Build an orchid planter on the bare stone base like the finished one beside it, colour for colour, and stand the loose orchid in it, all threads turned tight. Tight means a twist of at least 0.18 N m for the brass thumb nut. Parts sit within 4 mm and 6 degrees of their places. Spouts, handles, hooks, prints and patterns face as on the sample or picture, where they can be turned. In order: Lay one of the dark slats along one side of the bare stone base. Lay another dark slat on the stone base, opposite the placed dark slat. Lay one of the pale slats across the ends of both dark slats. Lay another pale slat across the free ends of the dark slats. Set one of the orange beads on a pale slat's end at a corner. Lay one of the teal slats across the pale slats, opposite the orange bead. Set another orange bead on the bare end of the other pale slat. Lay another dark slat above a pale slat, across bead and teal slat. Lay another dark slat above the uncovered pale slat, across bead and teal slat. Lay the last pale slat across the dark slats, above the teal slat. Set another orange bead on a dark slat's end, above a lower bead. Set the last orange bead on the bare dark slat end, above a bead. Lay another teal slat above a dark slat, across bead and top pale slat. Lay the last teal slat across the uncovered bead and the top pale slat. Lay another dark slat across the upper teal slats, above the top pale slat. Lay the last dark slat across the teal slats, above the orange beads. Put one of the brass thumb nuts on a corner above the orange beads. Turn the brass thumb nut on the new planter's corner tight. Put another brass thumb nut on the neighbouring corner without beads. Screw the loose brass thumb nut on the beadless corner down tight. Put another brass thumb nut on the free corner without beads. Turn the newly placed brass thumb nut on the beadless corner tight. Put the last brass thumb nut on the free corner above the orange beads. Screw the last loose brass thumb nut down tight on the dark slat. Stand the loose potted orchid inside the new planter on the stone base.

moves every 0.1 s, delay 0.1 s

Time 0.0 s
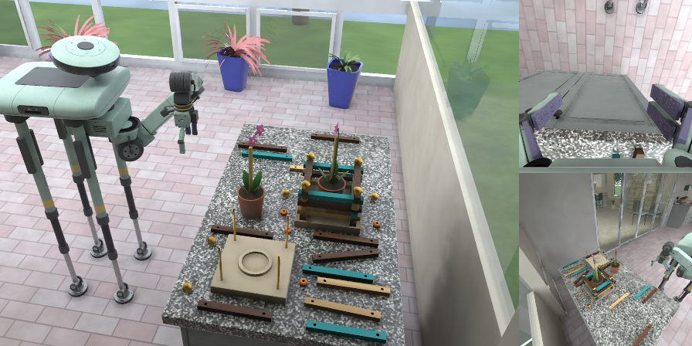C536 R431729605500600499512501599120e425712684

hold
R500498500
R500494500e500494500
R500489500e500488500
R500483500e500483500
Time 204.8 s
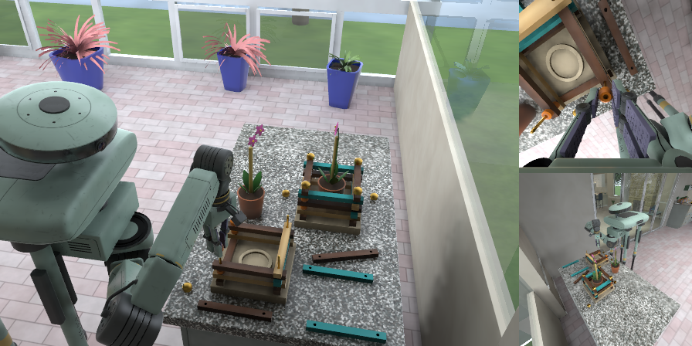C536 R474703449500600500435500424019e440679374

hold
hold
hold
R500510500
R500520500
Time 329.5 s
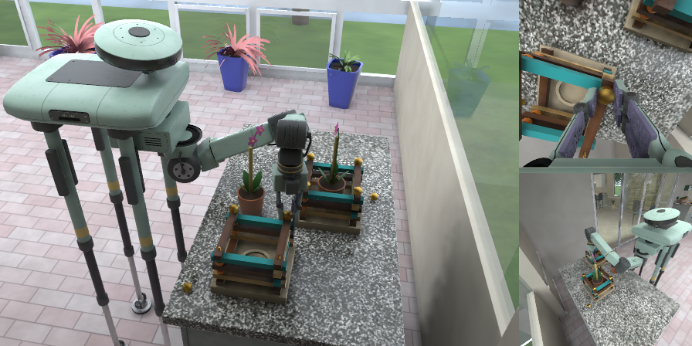C536 R517703478500600500599500513024e518683558

R500500500500455500500
R500499500500448500500
R500500500500447500500
R500500500500447500500
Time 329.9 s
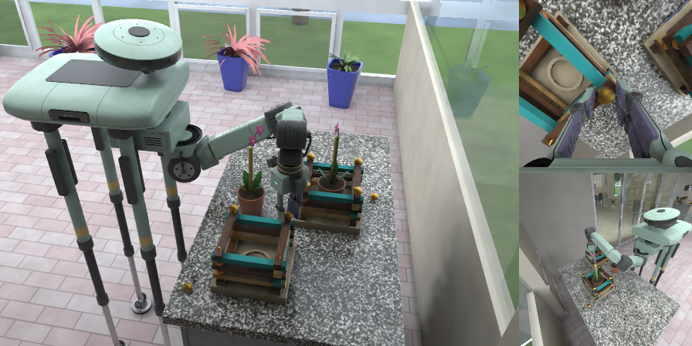C536 R517703478500600500575500566031e516677561

R500500500500445500500e492487505
R500499500500445500500e495492503
R501500500500446500500e500501501
R500500500500447500500e499499502
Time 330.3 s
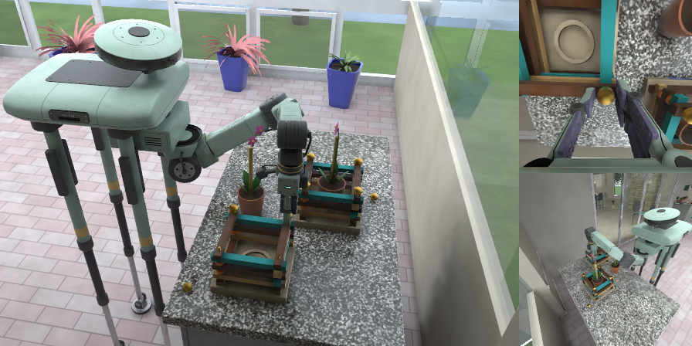C536 R517703478500600500515500599031e513672563

R500500500500446500500e500500501
R500500501500445500500e500499501
R500500500500447500500e501501501
R500500500500446500500e501502500
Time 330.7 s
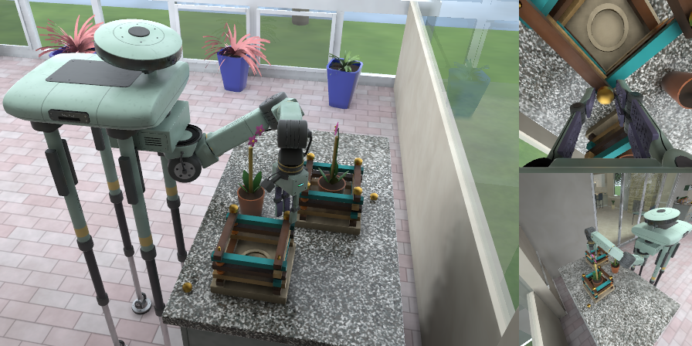C536 R517703478499600500432500573031e513672563

R500500500500445500500e500500500
R500500500500446500500e501502500
R500500500500446499500e498497501
R500500500500446500500e499499500
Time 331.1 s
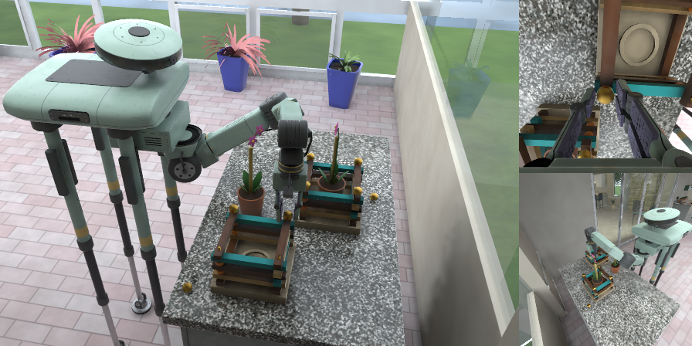C536 R518703478499600500401499512031e513672563

R500500500500447500500e499499501
R500500500500445500500e501501500
R500500500500446500500e501502500
R499500500500445500500e500500500
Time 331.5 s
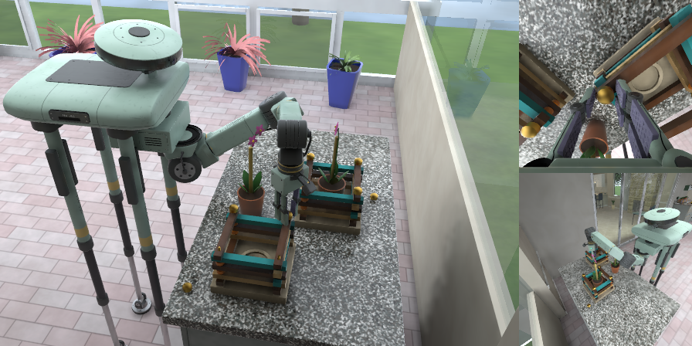C536 R518703478500600500429500430031e512672564

R500500500500445500500e501502499
R500500500500446500500e500500500
R500500500500446500500e501501499
R500500500500447500500e499497500
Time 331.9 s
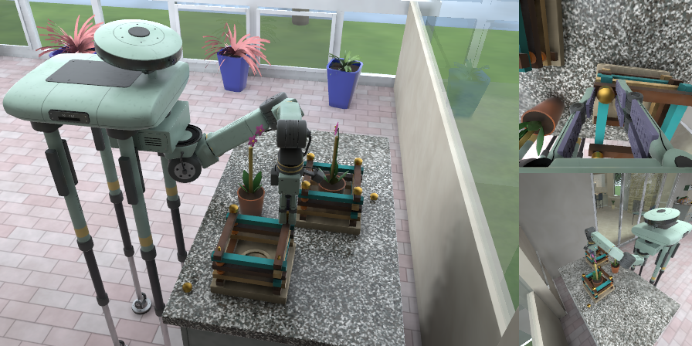C536 R517703478500600500502500400031e513672563

R500500500500446500500e499498500
R500500500500446500500
R499500500500450500500e495492501
R499499500500468500500
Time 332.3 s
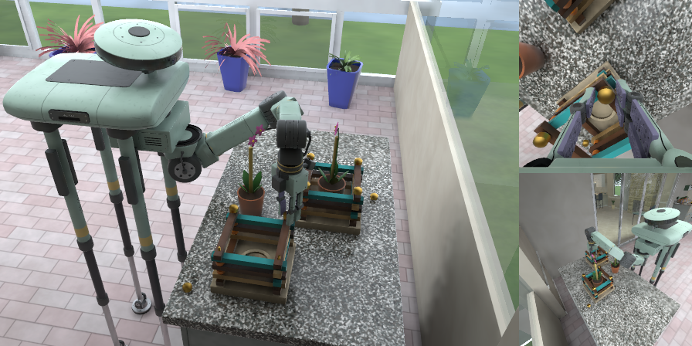C536 R517703478500600500573500432031e512670564

R500500500
R501501500500498500500
hold
R500500500
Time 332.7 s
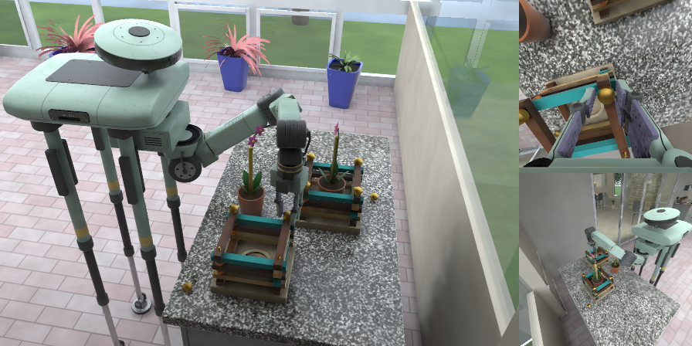C536 R517703478500600500589500455031e511669564

R500500500500501500491
R500500500500505500500
R500500500500512500500
R500500500500529500500e508513496
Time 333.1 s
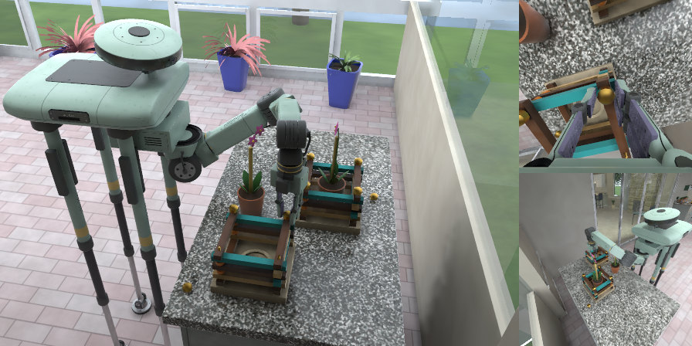C536 R517703478500600500588500453025e511669564

R499500500500545500496
R499500500500553500500
R499500500500555500500
R500500500500555500500
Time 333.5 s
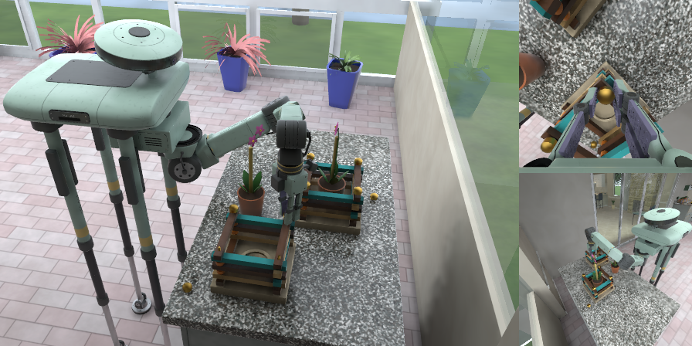C536 R517703478500600500557500418024e515675562

R500500500500555500500e506511495
R500500500500554501500e504507497
R499500500500554501500e501502499
R499500500500554500500e500501500
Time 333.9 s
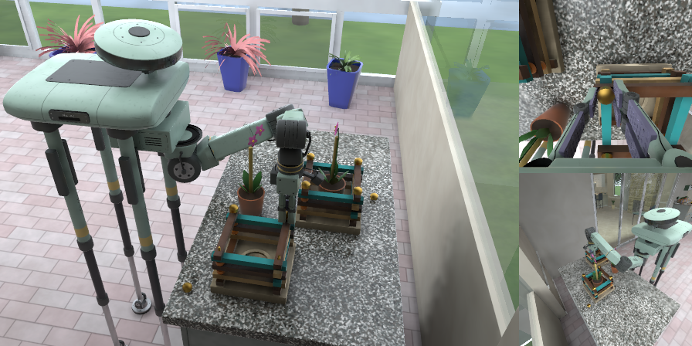C536 R518703478500600500470500405024e517680560

R499500500500554500500e499498501
R500500500500554500500e501501500
R500500500500553500500e500500500
R500500500500555500500e500501499
